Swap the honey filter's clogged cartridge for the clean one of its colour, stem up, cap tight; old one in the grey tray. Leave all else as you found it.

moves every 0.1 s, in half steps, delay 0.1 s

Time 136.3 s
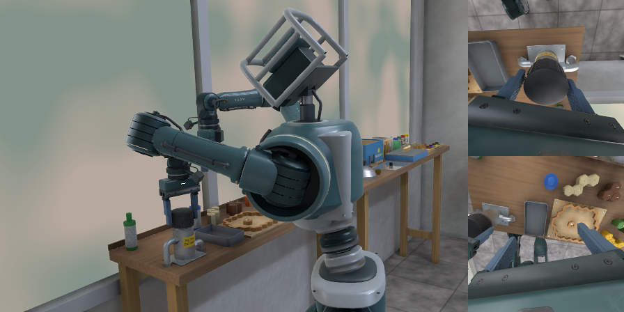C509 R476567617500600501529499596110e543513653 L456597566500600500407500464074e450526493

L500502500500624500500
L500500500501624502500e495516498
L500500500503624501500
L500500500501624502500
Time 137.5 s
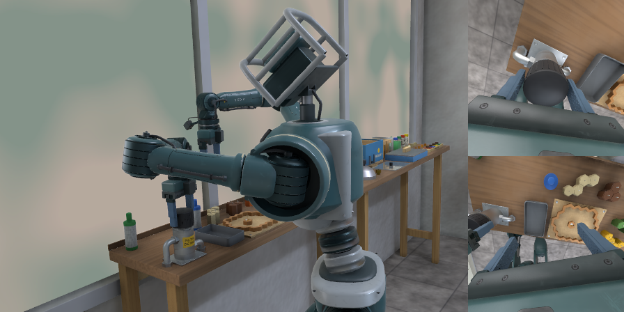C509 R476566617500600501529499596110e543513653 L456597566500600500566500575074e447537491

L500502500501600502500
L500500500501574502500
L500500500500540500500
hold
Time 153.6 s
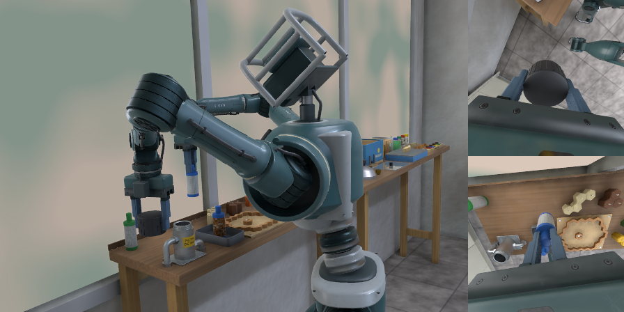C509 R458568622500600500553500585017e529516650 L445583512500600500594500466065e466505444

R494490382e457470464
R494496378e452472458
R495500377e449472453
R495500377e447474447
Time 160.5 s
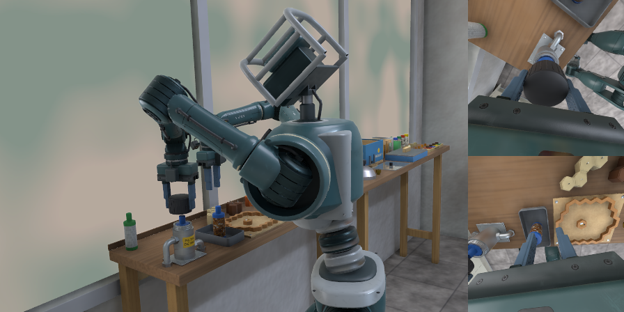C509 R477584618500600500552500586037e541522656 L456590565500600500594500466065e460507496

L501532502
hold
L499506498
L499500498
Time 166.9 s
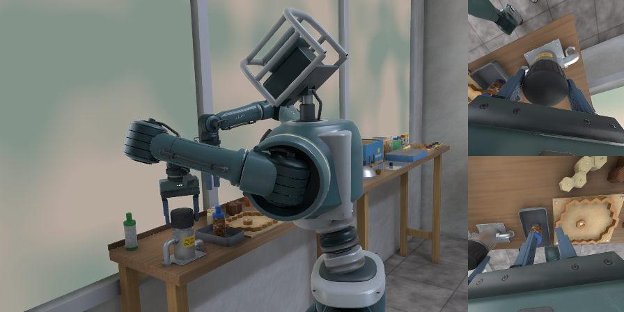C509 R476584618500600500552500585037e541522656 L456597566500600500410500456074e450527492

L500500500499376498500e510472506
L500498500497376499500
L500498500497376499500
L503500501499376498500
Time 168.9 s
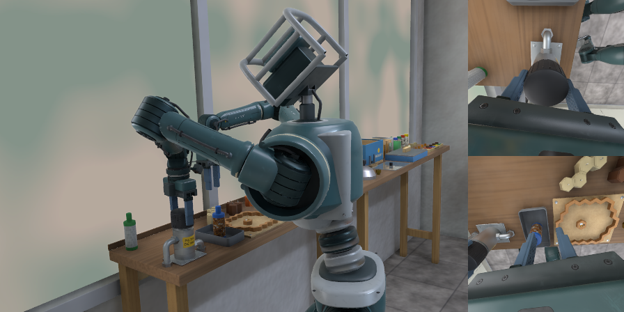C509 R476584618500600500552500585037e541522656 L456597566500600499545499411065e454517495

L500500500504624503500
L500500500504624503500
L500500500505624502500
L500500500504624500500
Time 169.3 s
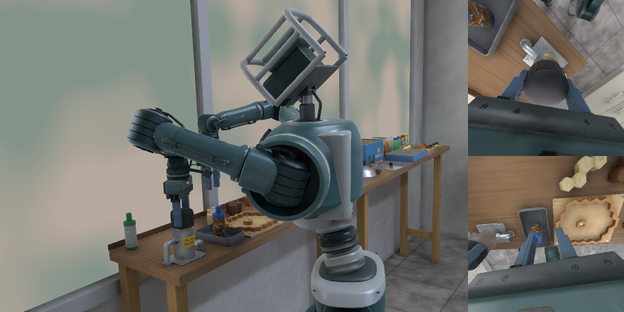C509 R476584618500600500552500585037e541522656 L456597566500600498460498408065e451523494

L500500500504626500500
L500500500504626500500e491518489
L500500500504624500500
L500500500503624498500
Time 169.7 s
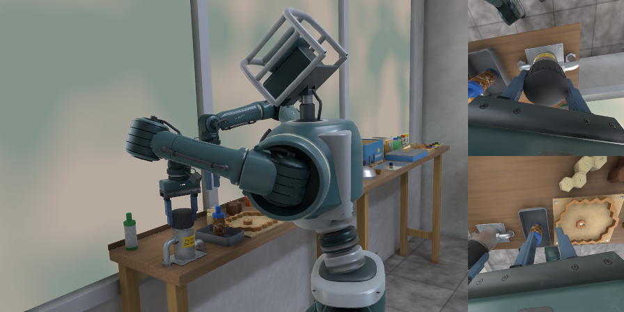C509 R476584618500600500552500585037e541522656 L456597566499600498404499474065e450527493

L500500500503624498500
L500500500503626498500
L500500500503626498500
L500500500503624498500e494516490
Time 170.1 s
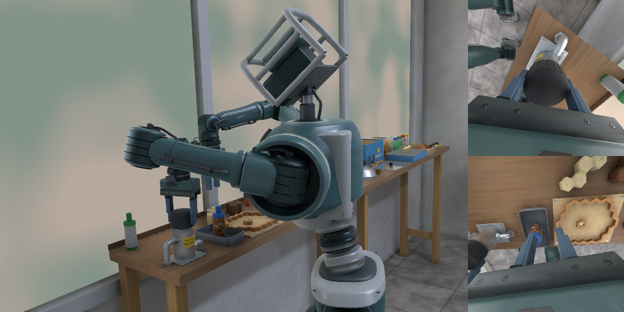C509 R477584618500600500552500585037e541522656 L456597566499600499426500567065e449532492

L500500500503624498500
L500500500503624498500
L498500501503626498500
L498500501502626499500
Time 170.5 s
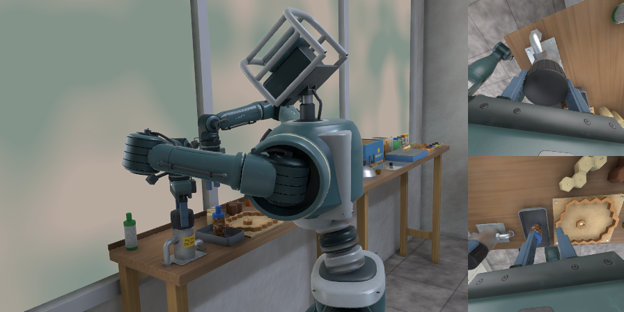C509 R477584618500600500552500585037e541522656 L456598566499600499506501600065e448535492

L498500501502626499500
L498500501502624499500e498510497
L498500501502624499500
L498500501502620499500
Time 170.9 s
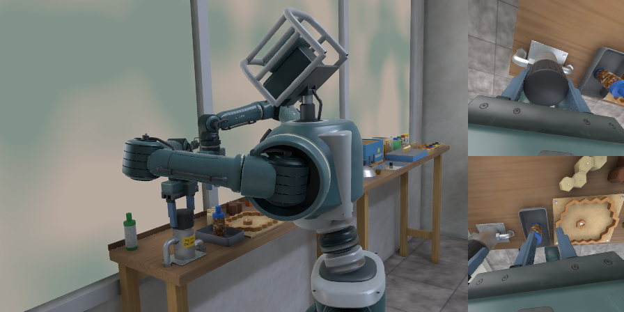C509 R477584618500600500552500585037e541522656 L456598566499600500574501567065e447537492

L498500501502600499500
L498500501502574499500
L498500501502540499500
hold
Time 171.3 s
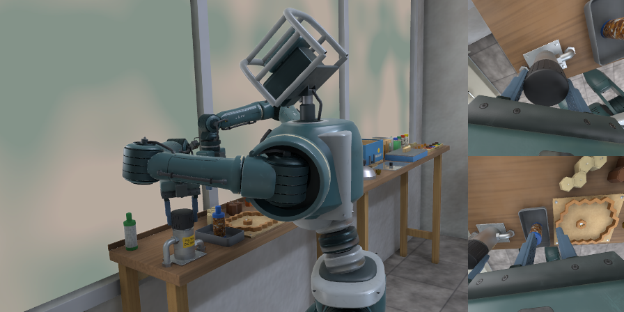C509 R477584618500600500552500585037e541522656 L456598566499600500598501518065e447539491

hold
L498500501502500499500
hold
L498500501502496499510
L498500501501476497509
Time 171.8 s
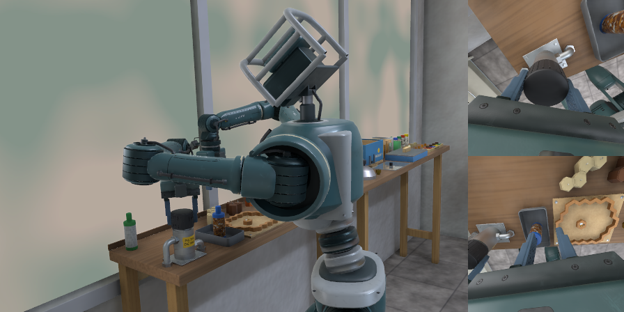C509 R476584618500600500552500585037e541522656 L456598566499600500598501520074e447539491

L500500500501452497500
L502500499499420498500
L502500499499392498500e502484499
L501500502499378498500
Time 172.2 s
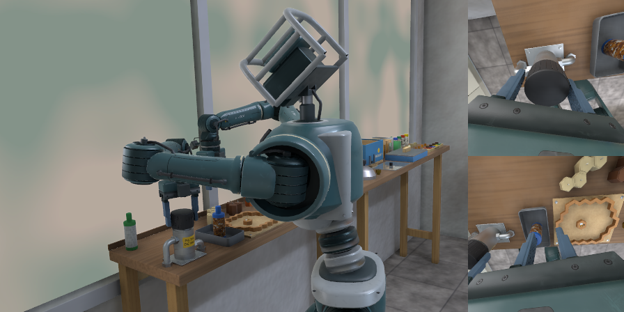C509 R476584618500600500552500585037e541522656 L456598566500600500576500565074e447538491

L500500500500376500500
L500500500499376498500
L500500500499374498500
L500500500499374498500
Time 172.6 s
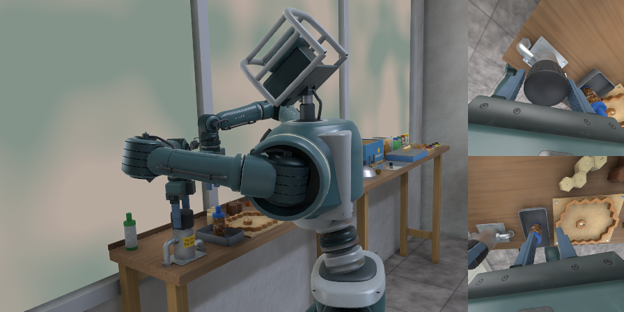C509 R476584618500600500552500585037e541522656 L456598566500600500497500600074e448535491

L500500500497376499500e505480504
L500500500499376498500
L501500502499376498500
L500500500499376498500
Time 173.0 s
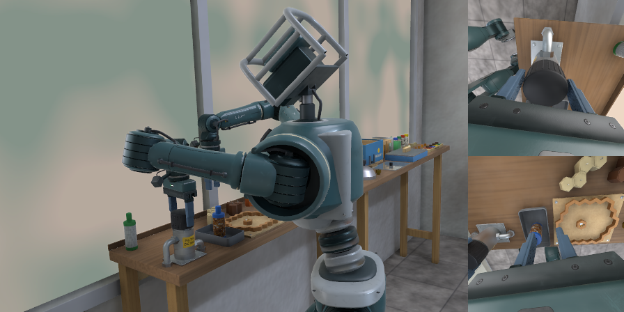C509 R476584618500600500552500585037e541522656 L456598566500600500421500561074e448532492

L500500500499376498500
L500500500499374498500e506478503
L500500500497374499500
L500500500497376499500
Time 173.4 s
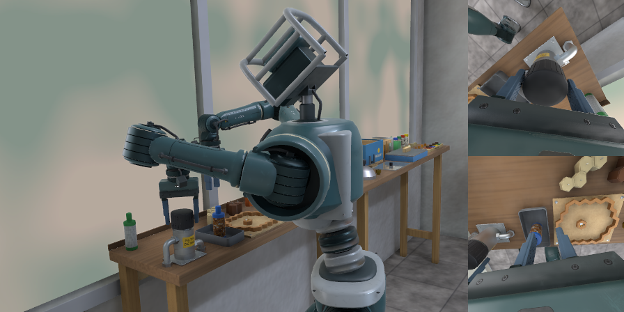C509 R476584618500600500552500585037e541522656 L456598566500600500403500476074e450528492

L500500500499376498500
L500500500500376500500
L500500500499376498500
L502500499499376498500e511472508
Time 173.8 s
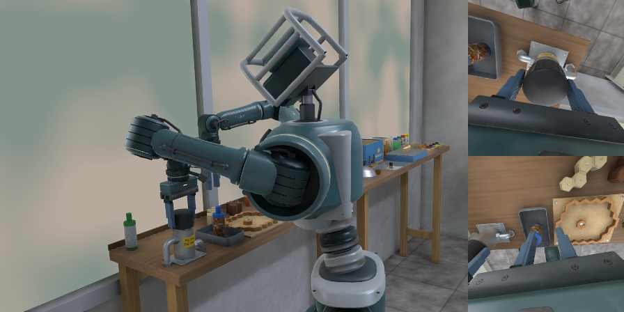C509 R476584618500600500552500585037e541522656 L456598566500600500467500406074e451524493

L500500500499376498500
L500498500497376499500
L500500500499374498500
L500500500499374498500
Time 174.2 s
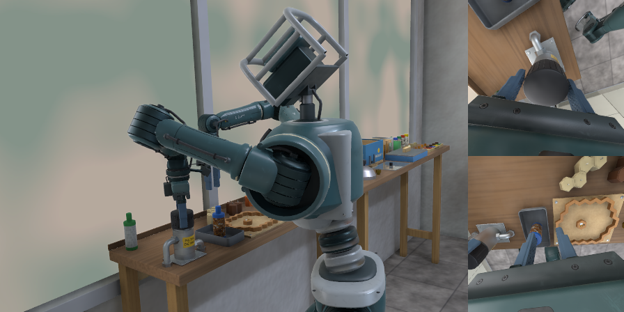C509 R476584618500600500552500585037e541522656 L456598566500600500543500410074e453518495

L503500501499380498500
L501500502499402498500
L500500500499428498500
L499500498500460500500
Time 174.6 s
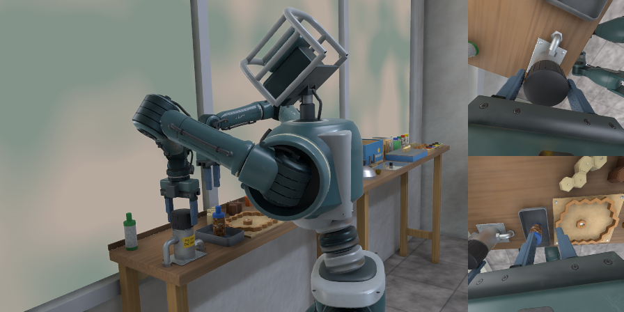C509 R476584618500600500552500585037e541522656 L456598566500600500592500460074e456514496

hold
L500500500500498500500
hold
L500500500500504500486
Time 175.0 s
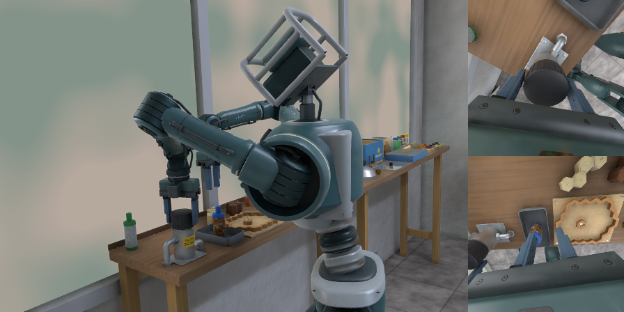C509 R476584618500600500552500585037e541522656 L456598565500600500594500466074e456513496

L500500500500522500500
L500500500500548500500
L500500500500582500500
L500500500501608502500
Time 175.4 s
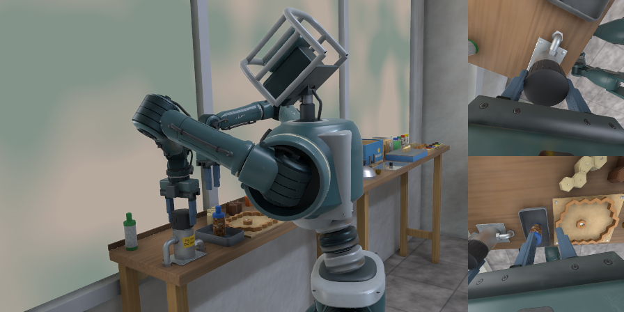C509 R476584618500600500552500585037e541522656 L456598566500600500572500430065e455516496

L500500500501620502493
L500500500501624502500e489522492
L500500500504624503504
L500500500504624503500
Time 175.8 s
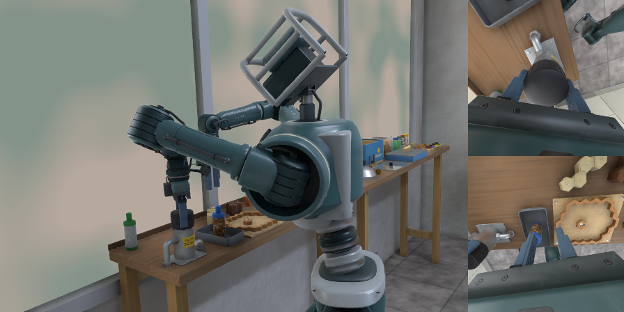C509 R476584618500600500552500585037e541522656 L456598566501600499503499400065e452521494

L500500500504626503500
L500500500505626502500
L500500500505624502500
L500500500505624502500
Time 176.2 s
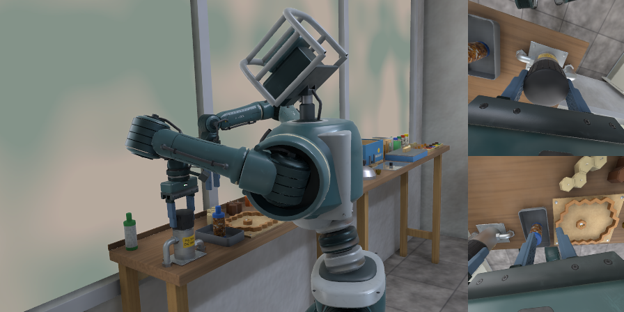C509 R476584618500600500552500585037e541522656 L456598566500600498424498435065e450526494

L500500500506624499500
L500500500506626499500e493516488
L500500500505626497500
L500500500503624498500
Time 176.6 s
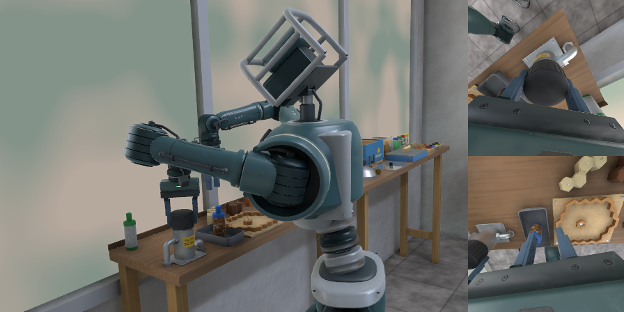C509 R477584618500600500552500585037e541522656 L456598566499600499404499529065e449530493

L499500498503624498500
L499500498503624498500
L499500498503624498500
L497500499503624498500
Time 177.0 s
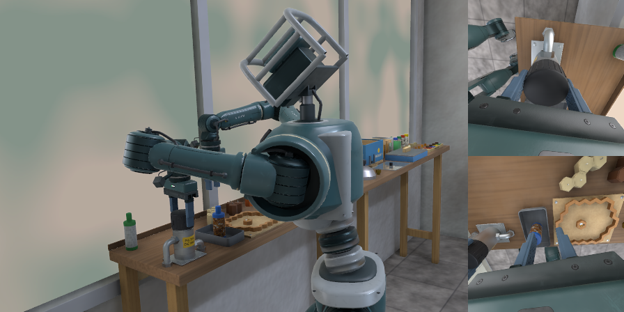C509 R477584618500600500552500585037e541522656 L456598566499600499462500592065e448534492

L497500499502626499500e497508495
L497500499502626499500
L498500501502624499500
L498500501502624499500
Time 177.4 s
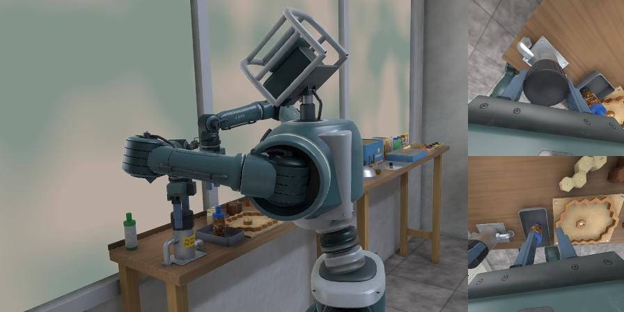C509 R477584618500600500552500585037e541522656 L456598566499600499538501593065e448536492

L498500501502624499500
L498500501502620499500
L498500501502600499500
L498500501502574499500
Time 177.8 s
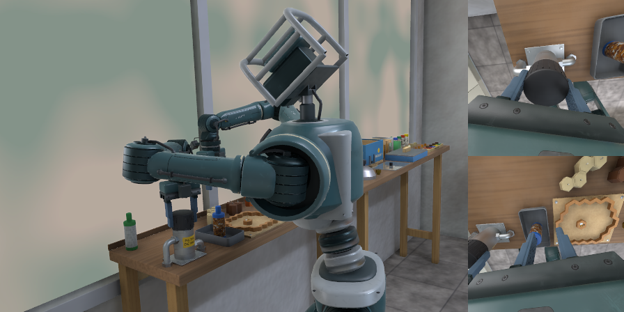C509 R477584618500600500552500585037e541522656 L456598566499600499594501535065e447539492

L498500501502542499500
hold
hold
hold
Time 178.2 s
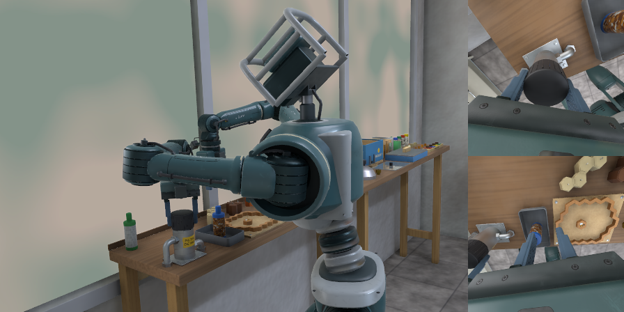C509 R477584618500600500552500585037e541522656 L456598566499600499599501517065e447540492

L498500501502478499510
L498500501502452499509
L500500500501420497500e501488497
L501500502501396497500
L501500502499382498500
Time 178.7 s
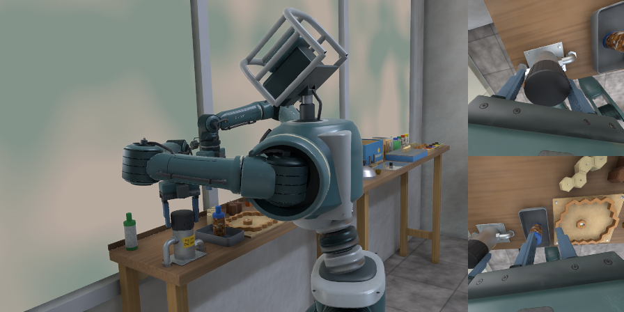C509 R476584618500600500552500585037e541522656 L456598566500600500577500563074e447538491

L500500500499380498500
L500500500499380498500
L500500500499380498500
L500500500499380498500e504482503
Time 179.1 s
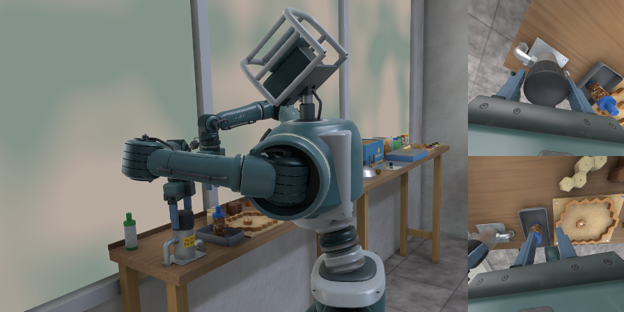C509 R476584618500600500552500585037e541522656 L456599566500600500513500599074e447536491

L500500500499380498500
L502500499497380499500
L502500499497380499500
L500500500500380500500
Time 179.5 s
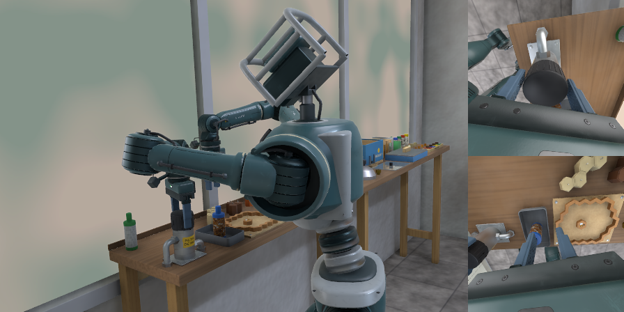C509 R476584618500600500552500585037e541522656 L456599566500600500434501575074e448533492

L500498500500380500500
L500500500499380498500
L500500500499380498500e505480502
L500500500499382498500
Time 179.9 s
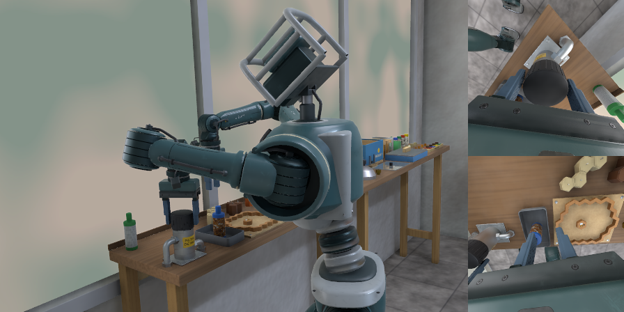C509 R476584618500600500552500585037e541522656 L456599566500600500401500488074e449530492

L500500500499382498500
L500500500499380498500
L500500500499380498500e508476507
L500500500497380499500
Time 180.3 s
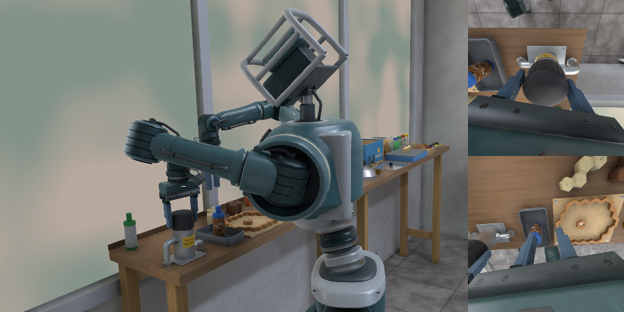C509 R476584618500600500552500585037e541522656 L456598566500600500435500424074e450526493

L500500500497380499500
L500500500499380498500
L500500500500380500500
L500500500499380498500
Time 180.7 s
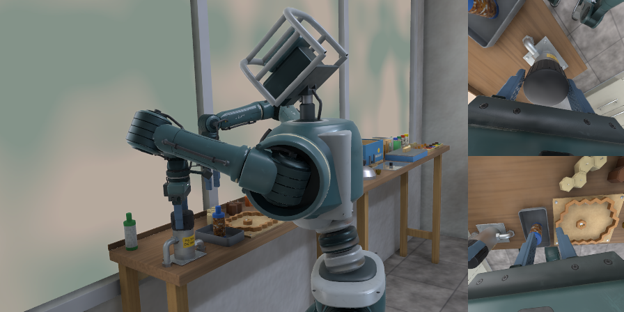C509 R476584618500600500552500585037e541522656 L456599566500600500525500403074e452521494

L500500500499386498500
L501500502499404498500e515474510
L502500499499430498500
L500498500500462500500
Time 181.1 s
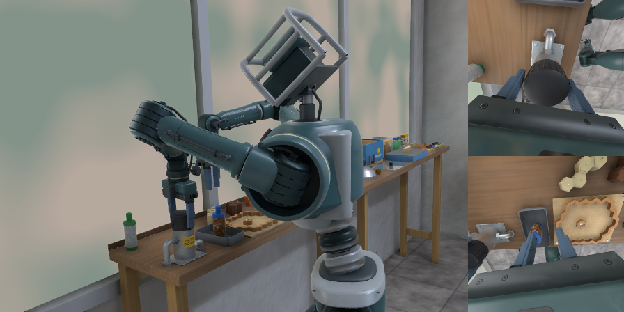C509 R476584618500600500552500585037e541522656 L456599566500600500581500441074e455516496

L500500500500486500500
L500500500
hold
L500500500500504500485
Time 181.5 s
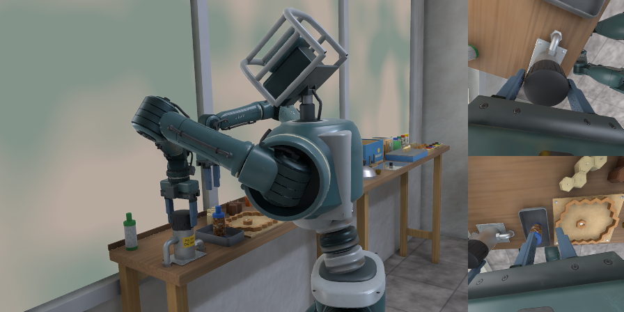C509 R476584618500600500552500585037e541522656 L456599566500600500584500446074e455515496

L500500500500522500500
L500500500500544500500
L500500500501574502500
L500500500501600502500
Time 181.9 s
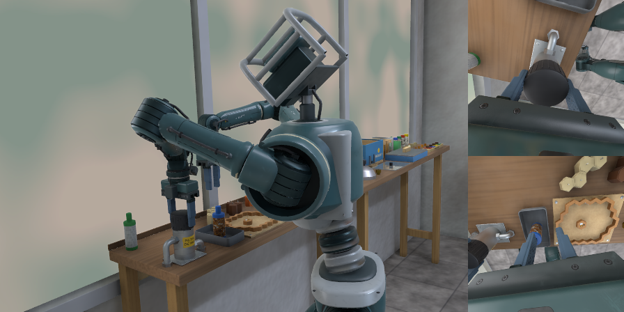C509 R476584618500600500552500585037e541522656 L456599566500600500565500424065e454518495

L500500500501612502500
L500500500503614501490
L500500500504616503500
L500500500504616503500
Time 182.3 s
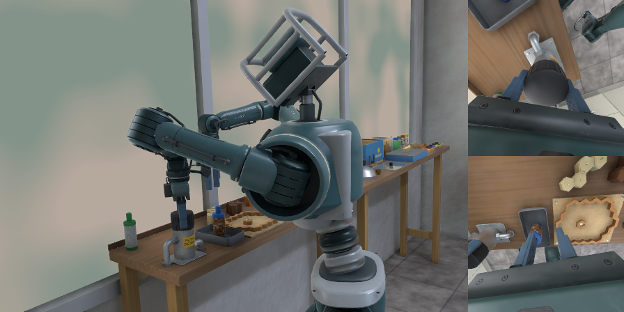C509 R476584618500600500552500585037e541522656 L456599566501600499500499400065e451523494

L498500501505616502500
L498500501505616502500
L498500501505616502500
L500500500504614500500e494512490
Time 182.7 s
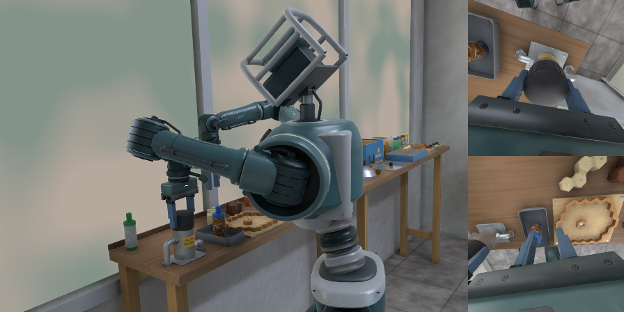C509 R477584618500600500552500585037e541522656 L456599566500600498426498432065e450528494

L500500500506616499500
L500500500506616499500
L500500500505616497500
L500500500505614497500
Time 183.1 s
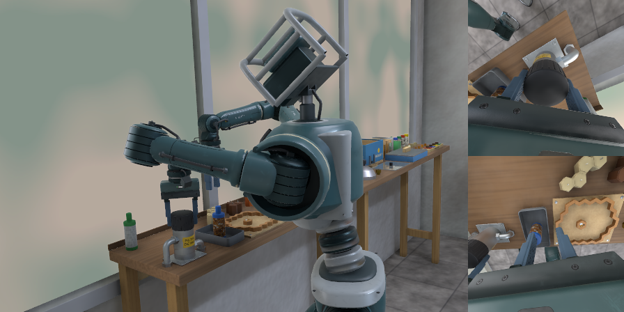C509 R477584618500600500552500585037e541522656 L456599566499600498400499508065e449531493

L500500500503616498500
L500500500503616498500
L500500500503616498500
L500500500503616496500e496512493
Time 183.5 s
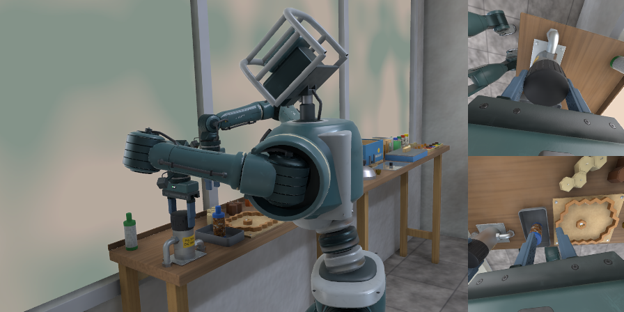C509 R476584618500600500552500585037e541522656 L456599566498600499438500579065e448534492

L500500500503616496500
L498500501503614496500
L498500501503604496500
L498500501501590497500
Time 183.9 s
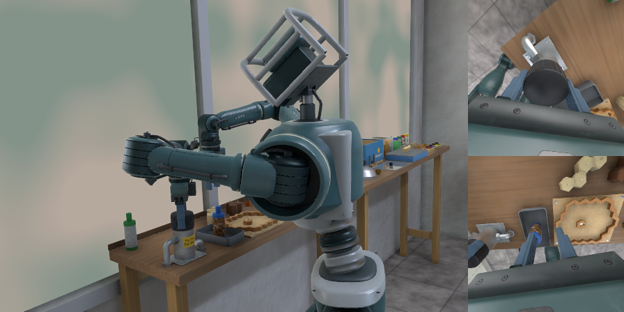C509 R477584618500600500552500585037e541522656 L456599566499600499515501599065e448537492

L498500501501576497500
L498500501501564497500
L498500501501550497500
L500500500502546499500
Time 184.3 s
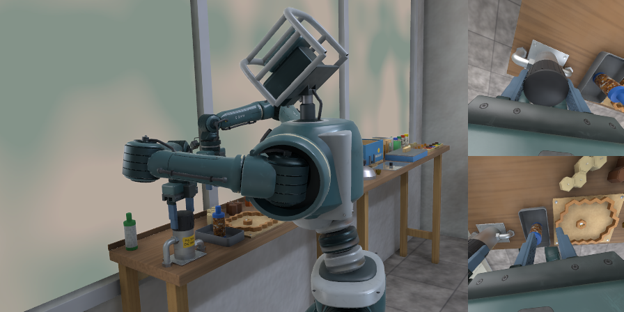C509 R477584618500600500552500585037e541522656 L456599566500600499556501583065e447538492

L498500501503536501500
hold
hold
L495500503504524500520
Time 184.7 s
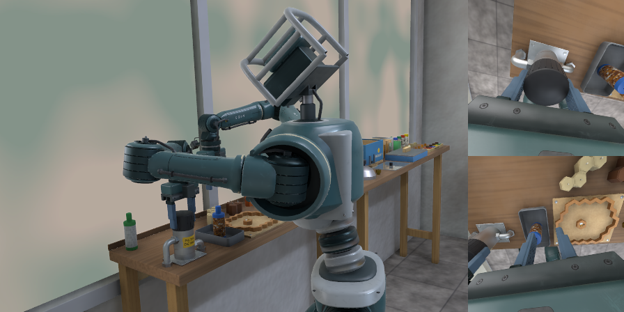C509 R477584617500600500552500585037e541522656 L456599565500600498563501578065e447538492

hold
hold
hold
L503500501500506500500
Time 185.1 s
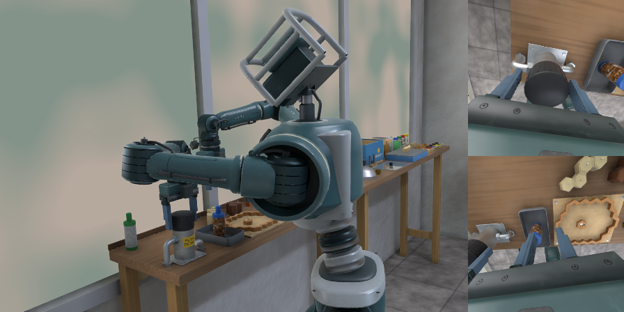C509 R476584618500600500552500585037e541522656 L456599566500600500570500572085e447539491

hold
L502498499
L502488499
L500472500
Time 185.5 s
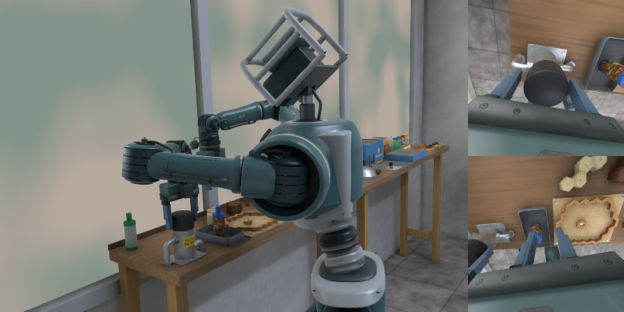C509 R476584618500600500552500585037e541522656 L456598566500600500570500571085e447538491

L500448500
L498430497
L498430485e505458484
L497442470
